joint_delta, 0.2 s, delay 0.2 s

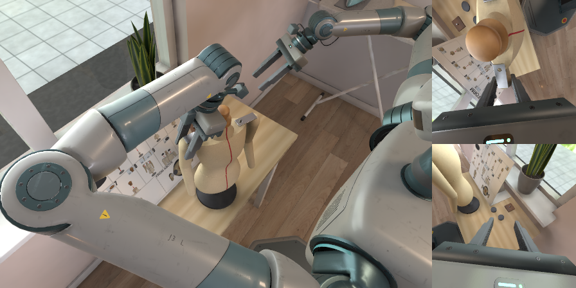R joints 122 84 -124 126 -79 45 -14, 527 -329 273, 41 53 -74, 79 -62 0, 59. L joints 109 24 -88 121 -80 102 -12, 496 93 354, 21 20 -96, -93 34 -13, 39. Torso joints 685. Base. Camera 194 383 948, 34 -48 -81, -79 -62 4

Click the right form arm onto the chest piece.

L504501489501502493497490 B500500500
